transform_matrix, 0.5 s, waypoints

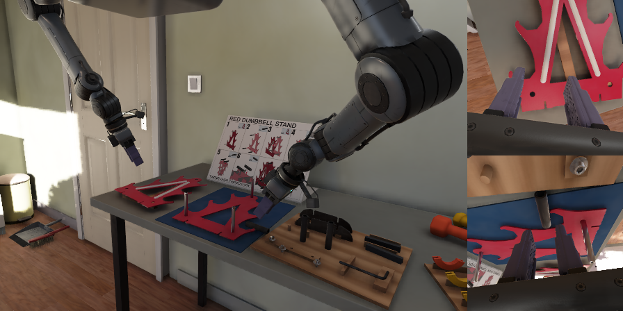R 271 -142 65, 6 53 -85, -100 2 -6, 28. L 255 354 127, 38 -18 -91, -43 -90 0, 52. Base. Camera -415 -477 400, 82 52 -24, 54 -84 4
right matrix: 0.009 -0.998 0.062 0.271 -0.847 0.025 0.530 -0.142 -0.531 -0.057 -0.846 0.065; gripper: 0.028
left matrix: 0.818 -0.432 0.381 0.255 -0.391 -0.902 -0.183 0.354 0.422 0.001 -0.906 0.127; gripper: 0.052
base: 0.000 0.000 0.000

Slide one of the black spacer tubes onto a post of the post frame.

right matrix: -0.100 -0.993 0.065 0.272 -0.843 0.119 0.525 -0.142 -0.529 -0.003 -0.848 0.055
left matrix: 0.818 -0.432 0.381 0.255 -0.391 -0.902 -0.183 0.354 0.423 0.001 -0.906 0.127
